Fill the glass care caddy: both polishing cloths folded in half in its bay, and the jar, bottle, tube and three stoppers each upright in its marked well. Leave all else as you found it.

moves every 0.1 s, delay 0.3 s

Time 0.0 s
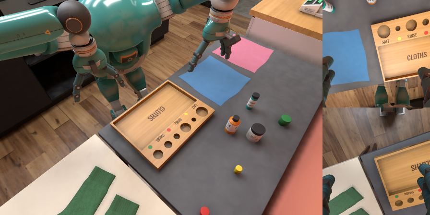C551 R452612361500600500586500551126t500425646i512574647m488574647e380568350 L544603386500600500414500448126t500575645i512426647m488426647e572560453

hold
B501502502
B503507509
B505514518
B508521526
B510526532
B511530536
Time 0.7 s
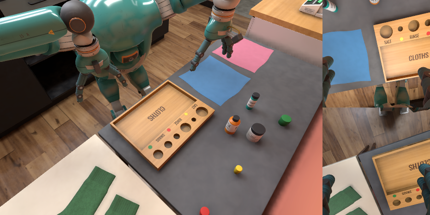C551 R458612362500600500584500554126t500425646i512574647m488574647e387568349 L549603389500600500416500446126t500575645i512426647m488426647e575560457

B512533540
B512534542
B512533540
B511530538
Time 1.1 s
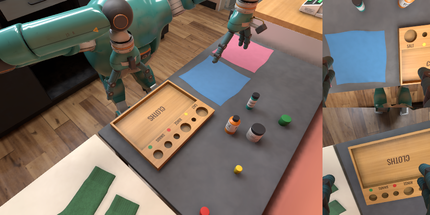C551 R484612367500600500578500563126t500425646i512574647m488574647e414568346 L571603404500600500422500437126t500575645i512426647m488426647e590560474

B510526533
B508522527
B506516519
B503509511
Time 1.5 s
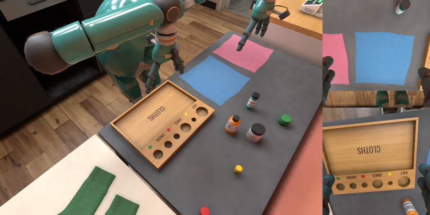C551 R510612376500600500570500571126t500425646i512574647m488574647e443568346 L592603423499600500430499428126t500575645i512426647m488426647e602560495

hold
hold
hold
hold
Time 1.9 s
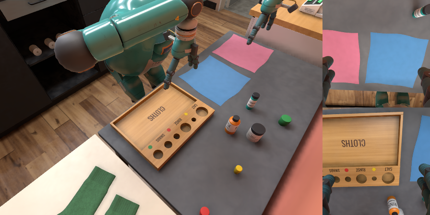C551 R519612380500600500567500574126t500425646i512574647m488574647e453568348 L599603430499600500433499426126t500575645i512426647m488426647e606560502

hold
hold
hold
R506502506500497500500t500506500i500494500m500494500 L502502505500497500500t500493500i500507500m500507500
